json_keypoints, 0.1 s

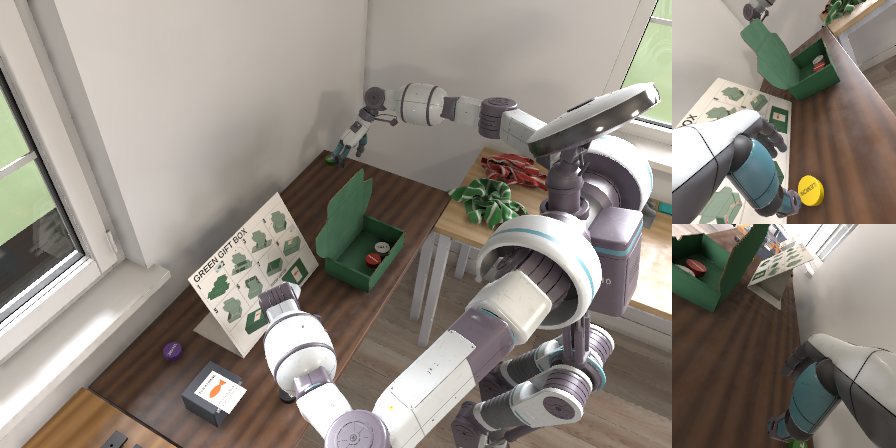R 900 -328 121, 17 -5 -98, 20 98 -1, 70, tips 21 13 153, 30 103 154, 6 103 154. L 596 383 112, 15 8 -98, -54 84 -1, 70, tips 22 -13 153, 30 -103 155, 6 -103 154. Base. Camera -73 1025 1361, 44 -57 -69, -79 -62 1
{"right": {"points": [879.4, -322.3, 239.5, 890.9, -372.4, 122.0, 909.0, -283.8, 120.8], "thumb": [21.0, 12.5, 152.8], "index": [29.9, 103.4, 154.4], "middle": [5.8, 103.3, 154.3]}, "left": {"points": [577.3, 373.1, 230.6, 571.3, 420.9, 111.8, 619.9, 345.4, 113.0], "thumb": [21.5, -12.9, 153.0], "index": [29.8, -103.1, 154.8], "middle": [5.8, -103.1, 154.3]}, "base": [0.0, 0.0, 0.000]}

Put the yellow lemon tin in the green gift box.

{"right": {"points": [879.3, -322.3, 239.0, 890.8, -372.6, 121.5, 909.0, -283.6, 120.3], "thumb": [21.1, 12.8, 153.0], "index": [29.8, 104.1, 154.6], "middle": [5.9, 103.5, 154.3]}, "left": {"points": [577.2, 387.3, 230.3, 572.6, 436.7, 112.2, 620.3, 360.5, 112.7], "thumb": [21.6, -12.6, 153.0], "index": [29.6, -102.8, 154.8], "middle": [5.8, -103.3, 154.3]}}
